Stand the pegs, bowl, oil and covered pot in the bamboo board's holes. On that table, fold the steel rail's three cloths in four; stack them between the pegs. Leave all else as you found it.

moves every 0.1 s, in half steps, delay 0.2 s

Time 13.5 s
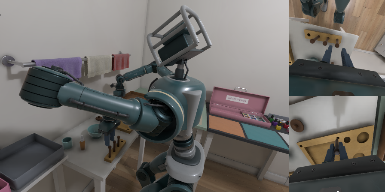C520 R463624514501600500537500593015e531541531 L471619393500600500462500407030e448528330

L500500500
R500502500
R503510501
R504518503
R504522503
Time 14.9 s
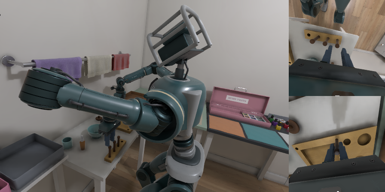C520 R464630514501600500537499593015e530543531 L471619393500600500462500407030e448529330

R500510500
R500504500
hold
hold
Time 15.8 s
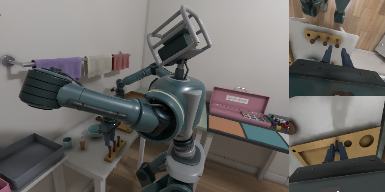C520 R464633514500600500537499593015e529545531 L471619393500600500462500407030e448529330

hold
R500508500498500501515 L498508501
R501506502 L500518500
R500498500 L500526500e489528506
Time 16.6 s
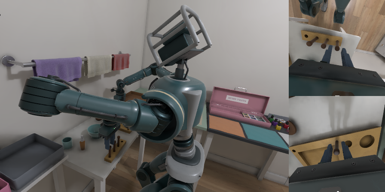C520 R464633514500600500537500593030e530546531 L471625393500600500462500407030e446535331

R500464500 L500526500e493530499
R500450500 L500522500e494532497
R500444500 L499516498e497528495
R500450500 L500510500
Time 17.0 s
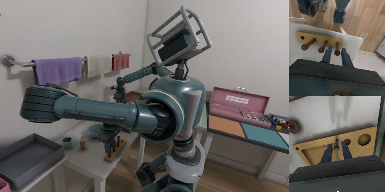C520 R464628515500600500537500593030e531544532 L472631393500600500462500407030e444540332

R502462499 L500506500
R500478500 L500504500
hold
hold
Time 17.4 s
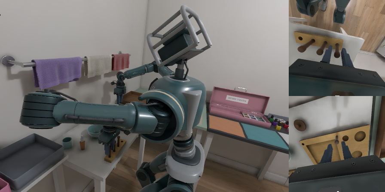C520 R464618514500600500537500593030e533540532 L471633393500600500462500407030e443544332

hold
L500498500500500500494
hold
L500500500500500500494
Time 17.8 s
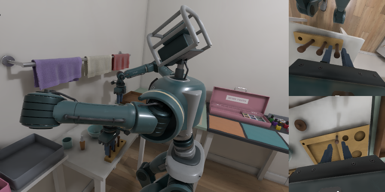C520 R464618514500600500537500593030e534540532 L472633393500600500462500407030e443544332

hold
L500500500500500500494
hold
L500500500500500500494
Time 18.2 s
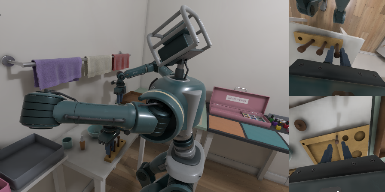C520 R464618515500600500537500593030e534540532 L472633393500600500462500407016e443544332

hold
L500500500500500500495
L500500500500500500504
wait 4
L500494500
L500486500
L500476500
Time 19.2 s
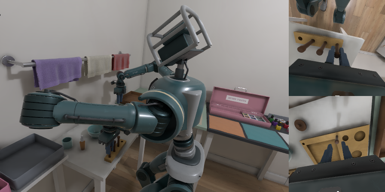C520 R464618514500600500537500593030e534540532 L472633393500600500462500407015e443544332

L500468500
L500464500
L501462502
L493458513
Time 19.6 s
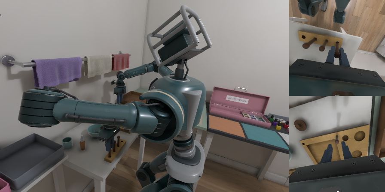C520 R464618514500600500537500593030e534540532 L471628393500600500462500407015e444542330

L483454527
L472454549
L465460566
L463476576e489482569
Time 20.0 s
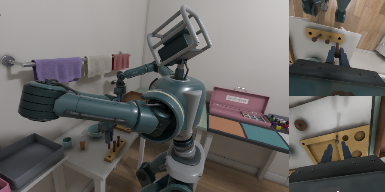C520 R464618514500600500537500593030e534540532 L469619397500600500462500407015e446537330

L469492578e488490572
L471500583500500500500e488498576
L473502591
L473502598
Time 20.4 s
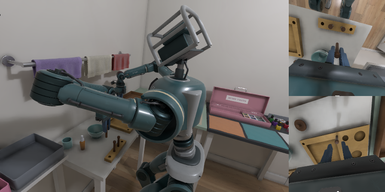C520 R464618515500600500537500593030e534540532 L462614413500600500462500407015e443533343

L475504602
L477504602
L479504602502500499500
L479506597
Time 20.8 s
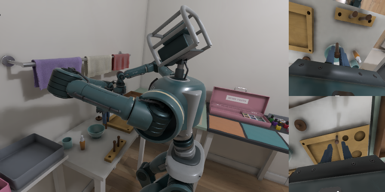C520 R464618514500600500537500593030e534540532 L456615433500600499462499407015e442535361

L480506590
L479506581
L481508571
L483516561
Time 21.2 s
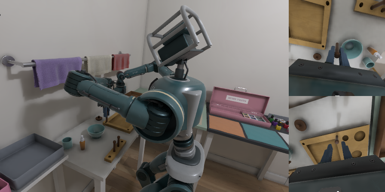C520 R464618514500600500537500593030e534540532 L452616453501600500462500407015e445540379

L483522554
L484528547
L487532541
L491530530
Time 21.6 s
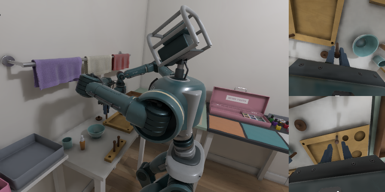C520 R464618515500600500537500593030e534540532 L448620466500600500462500407015e449546392

L492524520
hold
L497504504500500500500
hold
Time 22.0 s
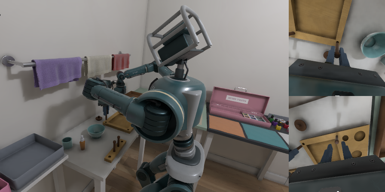C520 R464618514500600500537500593030e534540532 L447625472500600500462500407015e453552399

hold
L501506497
L500512496
L498516496
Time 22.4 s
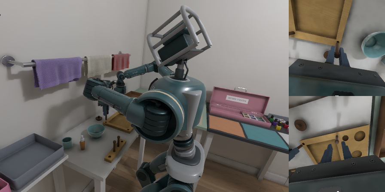C520 R464618514500600500537500593030e534540532 L446626472500600500462500407015e453552399

L499516498
L500514500
L500512500
L500508500
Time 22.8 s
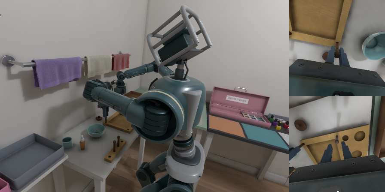C520 R464618514500600500537500593030e534540532 L446629471500600500462500407015e453554399

hold
hold
hold
L500508500
L500516500
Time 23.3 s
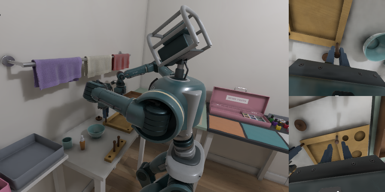C520 R464618514500600500537500593030e534540532 L446630471500600500462500407015e453555399

L500520500
L498518501
L498510501
hold
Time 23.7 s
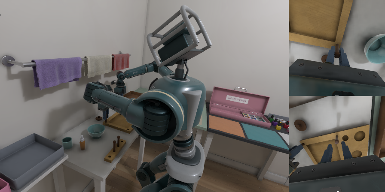C520 R464618515500600500537500593030e534540532 L446633471500600500462500407015e453556400

hold
L500506500500500500515
L500504500
L500502500
L500494500e500490500
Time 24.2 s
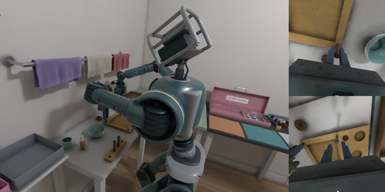C520 R464618514500600500537500593030e534540532 L446634471500600500462500407021e453557400

L500482500e501480497
L500468500
L499454498
R502498499 L499444498500498500500
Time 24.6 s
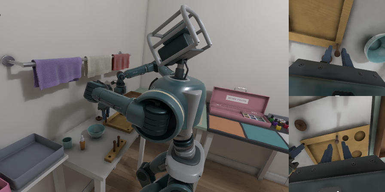C520 R464618514500600500537500593030e534539532 L446632471500600500462500407030e453555400

R509500495 L502448499
R516500492 L503456496
R527500488 L512464476
R535498484 L519468451
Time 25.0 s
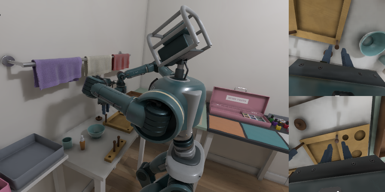C520 R465618514500600500537500593030e534540532 L446621471500600500463500407030e453549398

R540498481 L528476429
R540500481501500497500 L535484416
R540500481 L537494412
R540500481 L537498415
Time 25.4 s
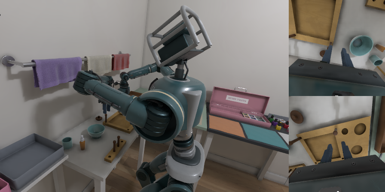C520 R472618510500600500537500593030e540540534 L451615460500600500463500407030e448542389

R540500481e532512510 L539500411
R538498482e532516510 L542502408
R538498482 L543502405
R538500482 L543502405e497478429
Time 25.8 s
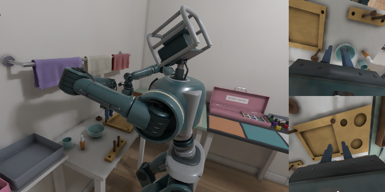C520 R481618506500600500537500593030e546541535 L459614441500600500463500407030e444537373

R540500481 L539500407498500501500
R540500481 L537500412
R540500481 L533502421
R538498482 L529504430
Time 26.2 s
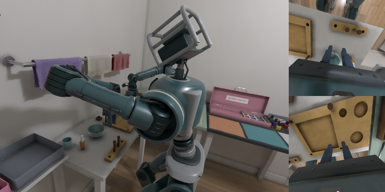C520 R489617502500600500537500593030e552543537 L468614422500600500463500407030e443532358

R531498486 L525510440
R522500491 L519518449
R512500496 L512520462
R504500498 L508518476
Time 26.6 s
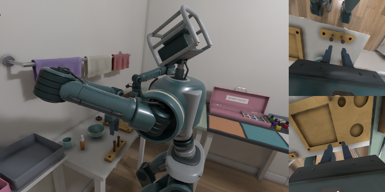C520 R496617499500600500537500593030e558544537 L474616408500600500463500407030e443532346

L505510488
hold
L500500500
hold
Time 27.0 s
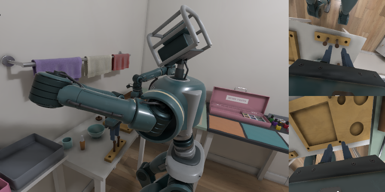C520 R497617499501600500537500593030e559545538 L475619403500600500463500407030e443534342

L500502500
L500510500e499496503
L498520501500502500500
L498532501
L498540501
L500546500
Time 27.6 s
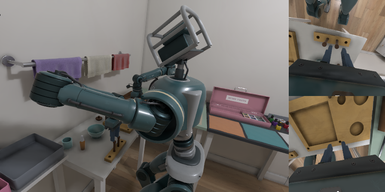C520 R497617499501600500537500593030e559545537 L475621403500600500463500407030e443534343

L500544500
L500536500
L498526501
L500514500
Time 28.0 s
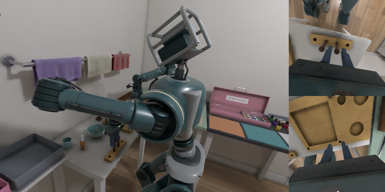C520 R497617499501600500537500593030e559545537 L475630403500600499462500407030e441540346

hold
hold
hold
L500500500500500500494
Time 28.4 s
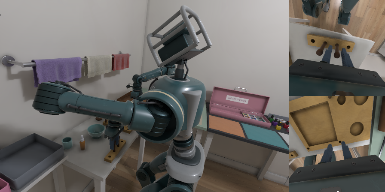C520 R497617499501600500537500593030e559545537 L475633403500600500462500407030e441543347

hold
hold
L500500500500500500494
hold
L500500500500500500494
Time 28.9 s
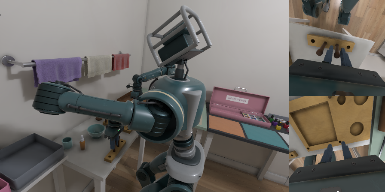C520 R497617499501600500537500593030e559545537 L475633403500600500462500407024e441543347

hold
L500500500500500500494
hold
hold
hold
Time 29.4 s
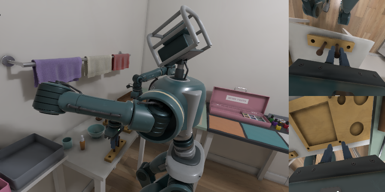C520 R497617499501600500537500593030e559545537 L475633403500600500462500407015e441543347

hold
L500492500
L500482500
L500472500
L500468500502500499500
L500466500
L496468502
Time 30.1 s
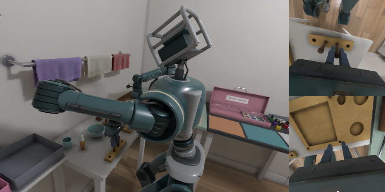C520 R497617499501600500537500593030e559545537 L475630403500600500462500407015e441541346

L487470514e506476503
L476470526
L471476540
L473482548
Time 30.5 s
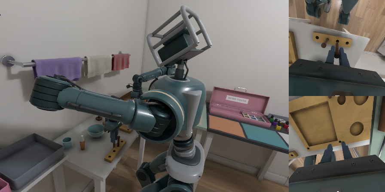C520 R497617499501600500537500593030e559545537 L474623404500600501462501407015e442536343

L488490558
L506498567
L519500574
L523500578
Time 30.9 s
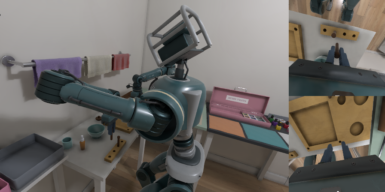C520 R497617499501600500537500593030e558545538 L469619414501600500462501407015e442534350

L526502575e509502581
L527502569e512502575
L529504564e514508569
L529508559e516510564
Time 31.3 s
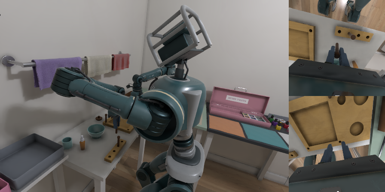C520 R497617499501600500537500593030e558545538 L473619430500600500462500407015e443535367

L531512558
L533514557
L533516555
L533518550
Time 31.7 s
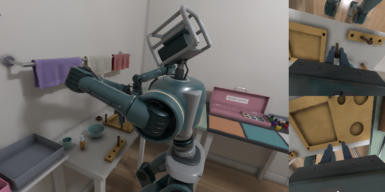C520 R497617499501600500537500593030e558545537 L480621443500600500462500407015e446537382

L529516539
L523512526
L512506514
hold
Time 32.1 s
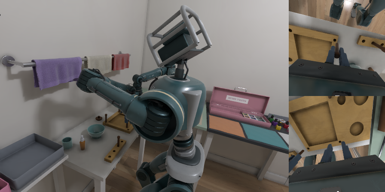C520 R497617499501600500537500593030e559545537 L486625453500600500462500407015e451541393

hold
hold
L500506496
L500512496
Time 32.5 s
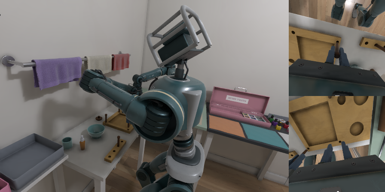C520 R497617499501600500537500593030e559545537 L488625455500600501462501407015e452542395

L500516496
L499516498
L500514500
L500510500
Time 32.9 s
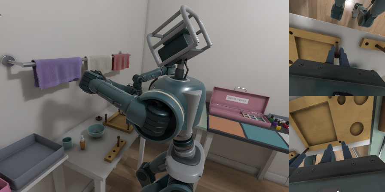C520 R497617499501600500537500593030e559545538 L488628454500600501462501407015e452543395

hold
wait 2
L501502502
L501504502
L501510502
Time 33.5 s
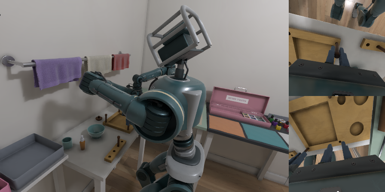C520 R497617499501600500537500593030e559545537 L488629454500600501462500407015e452544395

L501516502
L500520500
L500520500
L498512501
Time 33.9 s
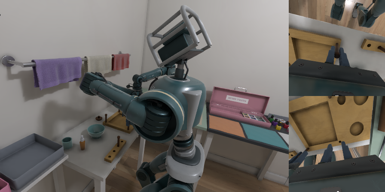C520 R497617499501600500537500593030e559545538 L488631455500600501462501407015e452545396

hold
hold
hold
L500504500500500500515
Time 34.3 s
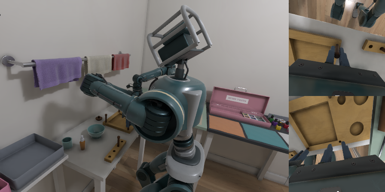C520 R497617499501600500537500593030e559545537 L488633455500600501462501407015e452546397

hold
L500500500
L500494500
L500484500
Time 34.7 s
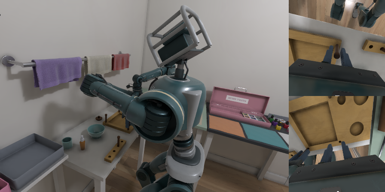C520 R497617499501600500537500593030e559545538 L488634455500600501462500407030e452547397

L500472500
L499458498
L499450498499500498500
L500448500
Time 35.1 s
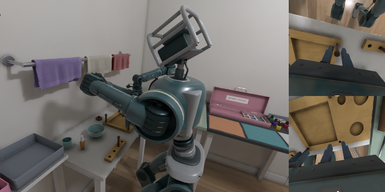C520 R497617499501600500537500593030e559545538 L488631455500600501462501407030e452545396

L498450496497500499500
L485452476e494462472
R501500497 L469454453e482462444
R497498481 L455458431
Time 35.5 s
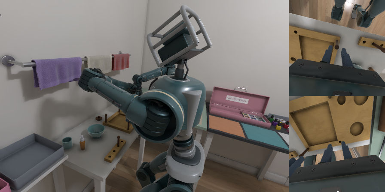C520 R497617499501600500537500593030e559545538 L488620454500600500462500407030e451540393

R494494463 L449464421500500500500
R488490439e446472492 L448470419
R486488422e426466485 L452474421
R484490414e417468480 L454474422
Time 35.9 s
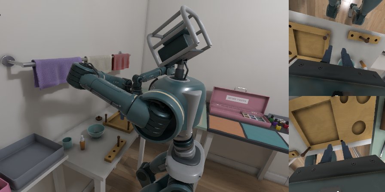C520 R496616495501600500537500593030e556544537 L479611442500600500462500407030e446533378

R486492413e414474473 L456476421
R483492412 L456476421
R483494412 L454478421499500503500
R483496412 L453480419
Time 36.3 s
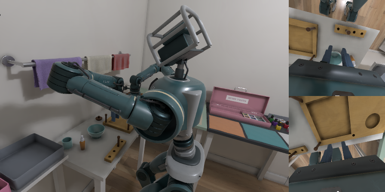C520 R493614478501600500537500593030e539537533 L470606425501600500462500407030e443530357

R483498412 L454480418e520502401
R480500411501500502500 L456482417e526504400
R478502407 L455482415e532512402
R479502405 L454486413e537520403
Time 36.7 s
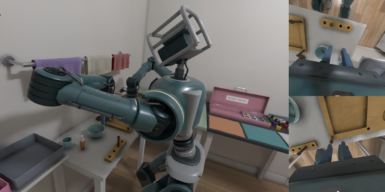C520 R489613459501600500537500593030e520534523 L460601408500600500462500407030e446531336

R480502407 L456488412e542524408
R481504413 L455490411e546530415
R479506418 L456492412e547532423
R482508428 L463498427e542526442
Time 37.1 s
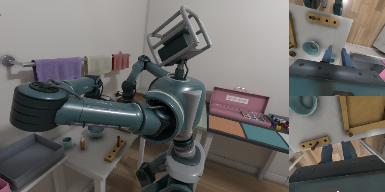C520 R485614439500600501538499593030e502533507 L451598390501600500462501407030e453535315

R483508434 L474500446e532520458
R485514442 L487498471e517512480
R487518450
R490518464 L500500500498500501500
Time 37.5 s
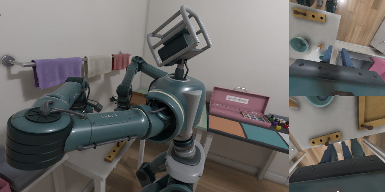C520 R481615423500600501537499593030e493534492 L444597374501600500462501407030e462540301

R494516476
R496508488
hold
hold
